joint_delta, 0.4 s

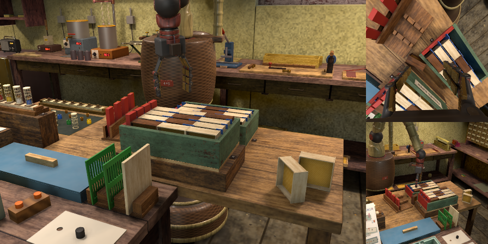R joints -14 23 33 91 3 37 -30, 554 143 921, -8 1 -100, -67 74 6, 94. Torso joints 297. Base. Camera 1604 481 1211, -90 -26 -35, -27 96 -2

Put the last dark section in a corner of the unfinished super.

R511525506481484469646500
